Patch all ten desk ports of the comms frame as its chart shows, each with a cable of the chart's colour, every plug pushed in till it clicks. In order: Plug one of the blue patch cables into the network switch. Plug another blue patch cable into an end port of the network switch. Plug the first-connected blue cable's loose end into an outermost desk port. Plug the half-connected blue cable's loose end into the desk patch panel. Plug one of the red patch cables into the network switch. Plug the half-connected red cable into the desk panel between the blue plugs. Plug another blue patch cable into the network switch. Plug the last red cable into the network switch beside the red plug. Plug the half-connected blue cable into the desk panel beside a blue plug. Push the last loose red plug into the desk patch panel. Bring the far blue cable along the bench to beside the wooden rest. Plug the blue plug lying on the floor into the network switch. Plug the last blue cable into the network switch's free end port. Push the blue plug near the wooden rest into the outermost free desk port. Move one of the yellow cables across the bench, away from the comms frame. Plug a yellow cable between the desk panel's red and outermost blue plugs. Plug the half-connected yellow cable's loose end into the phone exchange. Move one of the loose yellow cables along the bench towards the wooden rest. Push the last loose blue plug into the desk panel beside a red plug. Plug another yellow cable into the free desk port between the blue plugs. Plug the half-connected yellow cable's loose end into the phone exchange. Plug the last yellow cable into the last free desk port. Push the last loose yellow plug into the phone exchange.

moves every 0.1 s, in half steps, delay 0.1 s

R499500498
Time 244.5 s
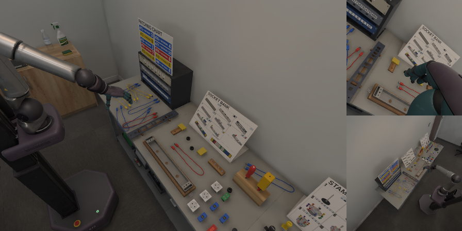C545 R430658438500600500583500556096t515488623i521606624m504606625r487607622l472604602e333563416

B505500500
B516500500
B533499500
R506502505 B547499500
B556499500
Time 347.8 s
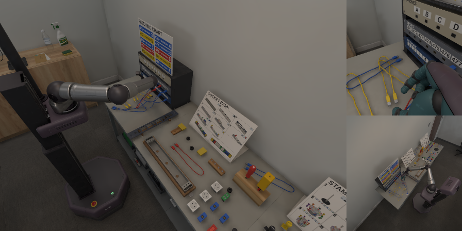C545 R439708543440579511517500598015t515526625i515568625m506544574r490540566l479539559e434639434

hold
B500504500
B499517500
B497532500
B496543500
B496543500
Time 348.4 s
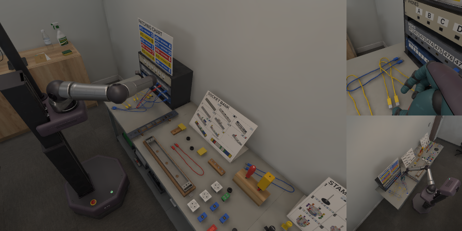C545 R436708547440579511517500598015t515526625i515568625m506544574r490540566l479539559e431639439

B498532500
hold
hold
hold
hold
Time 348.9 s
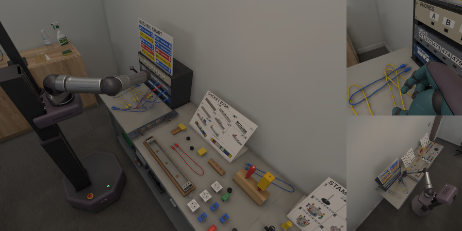C545 R427708558440579510517500599015t515526625i515568625m506544574r490540566l479539559e422639449

hold
hold
R498500499
hold
hold
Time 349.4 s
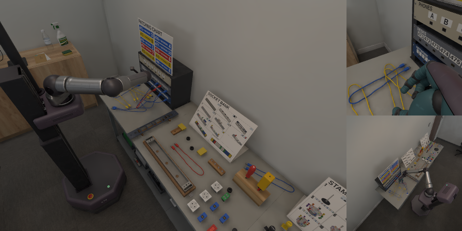C545 R427708557440579511517500599015t515526625i515568625m506544574r490540566l479539559e423639448

hold
R480512487
R459528473
R433548457
R418560447
R408568442
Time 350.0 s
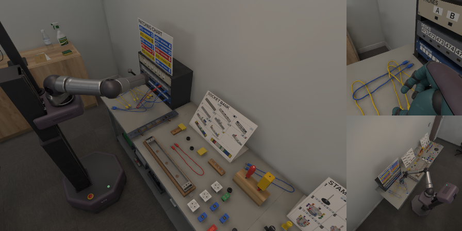C545 R422712554440579511517500599015t515526625i515568625m506544574r490540566l479539559e422639444

R405572440
R406574442
R411576445
R424576454
R439574462e493548475
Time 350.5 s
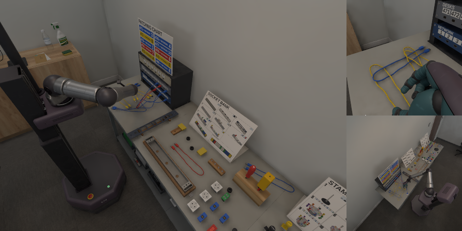C545 R402728542440579511517500598015t515526625i515568625m506544574r490540566l479539559e419644434

R454570472e494550485
R465564479e495548489
R477554486
R485542490
R492524494
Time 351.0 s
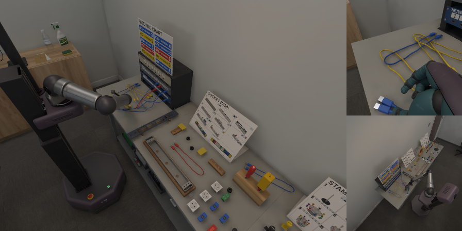C545 R392743535440579511517500599015t515526625i515568625m506544574r490540566l479539559e417654430

hold
R498502499
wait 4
R498498501
hold
hold
R482504503t500503500i500499500
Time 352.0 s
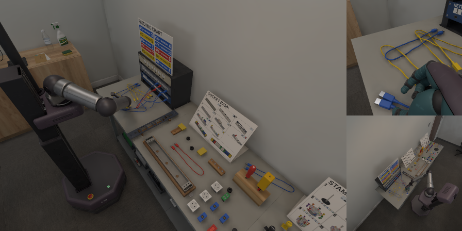C545 R392746535440579511517500599015t515526625i515568625m506544574r490540566l479539559e417656430

R464510506t500507498i500494499m500500499r500501499l500500499
R442516509500502500500t500502500i500499500m499500500r500500501l501500500
R432518510500504500500t500506499i501494499m500500499r500500499l501500499
R430520510t500499500i500500501m500500501r500500501l500500501
R438522508t500505499i500494499m500500499r500500499l500500499
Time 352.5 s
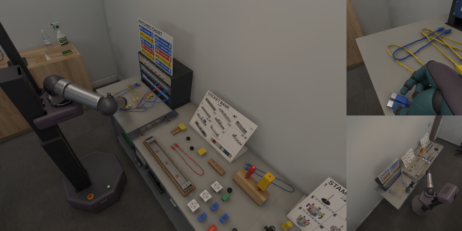C545 R381749537440579511519500598006t515532624i516563625m506544573r490540565l479539559e418657433

R454526507499502498500t499497501i499501501m500500501r500500501l500500501
R468528503
R482526503t500496501
R490522501i500501500
R500514500
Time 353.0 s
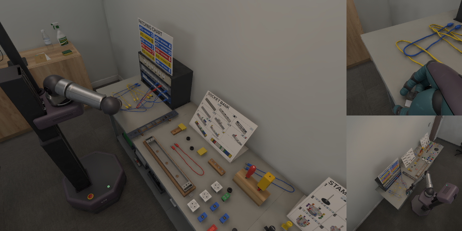C545 R374755538440579512519500598010t515529625i515564626m506544574r490540566l479539560e419660437

R510506497
R523502493
R535500492
R541500490
R543500490
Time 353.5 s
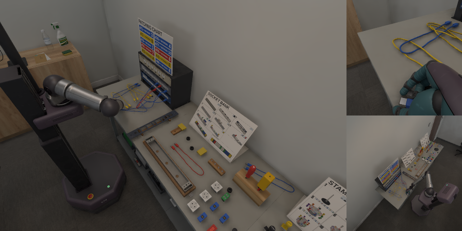C545 R378756537440579512519500598011t516528625i516564626m506544574r490540566l479539560e419662435

R529500492i499501500
Rt498501500
hold
hold
Rt498500499
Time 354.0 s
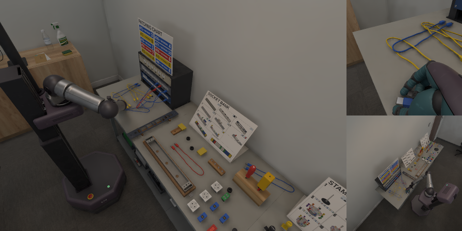C545 R383756536440579512519500598010t516529625i515564625m506544574r490540566l479539560e417663433

hold
Rt498500499
R500502500t498498500i499504500
R506502498500498500500t498497500
R512500499500494500500i499505500
R518500497500490500500t498497501
R520500496500488500500
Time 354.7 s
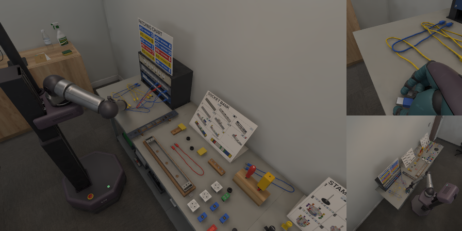C545 R384756536440579511518500598012t515528624i515567625m506544574r490540566l479539560e417663433

R520502496500488500500
R518502497500488500500t498498500i500501500
R512502497
Ri500499500
Rt498501500
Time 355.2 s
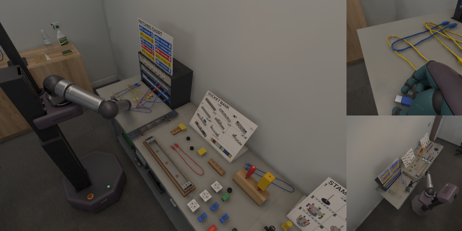C545 R388756535439579506510500600015t516526624i515569625m506544574r490540566l479539560e418664434

Rt500507499i501494499m500500499r500500499l500500499
Rt500513497i501489497m500500497r500500497l501500497
Rt500514496i501488497
Rt498494501i499504501m500500501r500500501l500500501
R497498497501498496500t499489502i499508502l500500502
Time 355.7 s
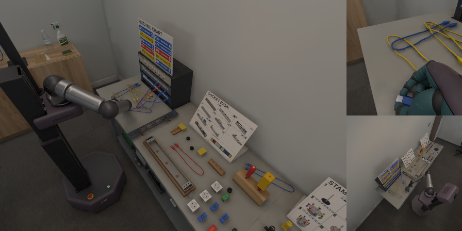C545 R388756535439579506510500600001t516536622i516560623m506544572r490540564l479539557e418664434

R495498489499494490500t499488502i499508502
R492498479499490484500t499491501
R488498472499486482500t498494501
R489500468499484484500
R491500469499482488500t499498501
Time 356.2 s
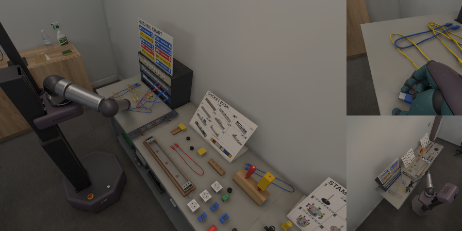C545 R388756532445584503505500600018t515524624i515569626m506544574r490540566l479539559e418660434

R497500476500482492500t499499500i500499500
R503502489501484496500t498500500
R513502500500486500500i500498500
R521502508499488502500t498501500
R526502509499490504500t497501500
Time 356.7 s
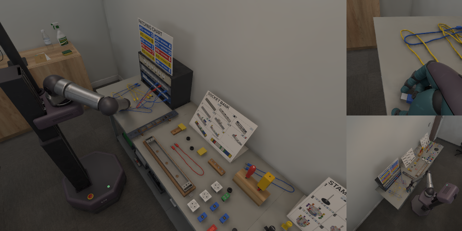C545 R388756528450587497493500600017t516524625i515568626m506544574r490540566l479539559e418658434

R525502507499494504500t497502500i499499500e500522506
R520502505501496504500
hold
R504502501501500502500t497501499
Ri500501499
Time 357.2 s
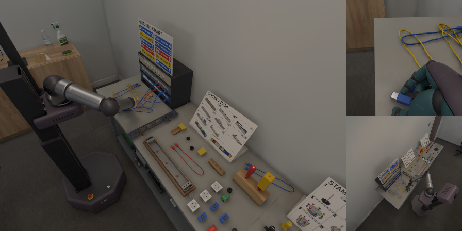C545 R393756530448585494488500599014t516526625i515566626m506544574r490540566l479539559e419661435

hold
Rt497501500
R499500498
Rt496501500i500501501
R502502499
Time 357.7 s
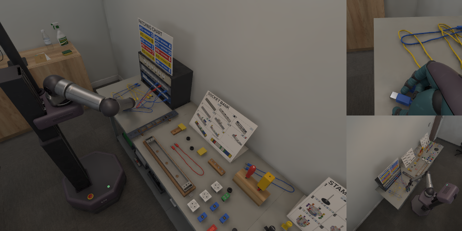C545 R393756530447585494488500599013t515527624i515567625m506544574r490540566l479539559e419662435

R505502503499500502500
R507502504499500504500
R509502504500500506500i500499500
R507502502
hold
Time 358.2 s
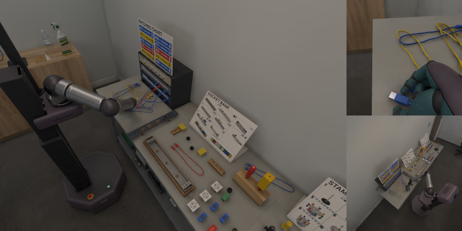C545 R394756530445583493488500599013t515527624i515567626m506544574r490540566l479539559e419663436

hold
hold
Rt498505500i500494500
Rt499505500
Rt500505500i501494500
Rt500506500i501494500
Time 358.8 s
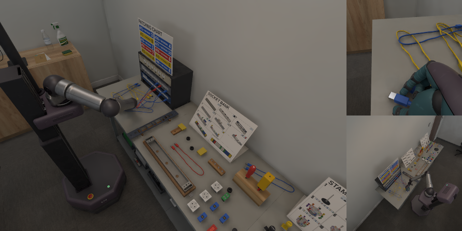C545 R395756530444583493488500599009t516529625i515562626m506544574r490540566l479539559e419663436

Rt499506500i501494500
Rt499504500
Rt499506498i501493498
Rt500512495i502488495m500500497r500500498l500501498
Rt500517494i502484493r500500497l501500497
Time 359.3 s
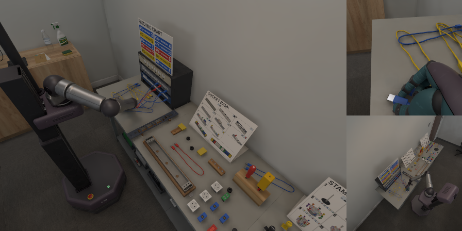C545 R395756530445583493488500599003t516532625i516557626m506544574r490540566l479539559e419663436

Ri502486494m500500497r500500497l501501497
Rt500514495i502487495m500500497r500500497l501501498
Rt500516495i502486495m500500497r500500497l501500498
Rm500500497r500500497l500500498
Rm500500497r500500497l500500498
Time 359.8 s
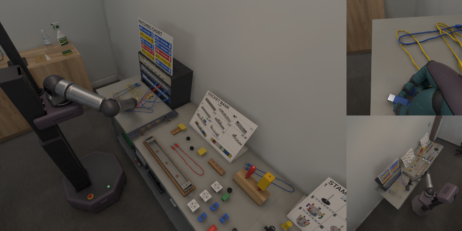C545 R395756530445583493488500599002t516533624i516557625m506544569r490540561l479540555e419663436

R498498501m500500497r500501497l500500498
R496482499500504500500
R493462498500508500500m500500497r500501498l500501498
R491446498500518500500t501511497i502489496
R492440502500528500500t500507498i501493497m500501498r500501499
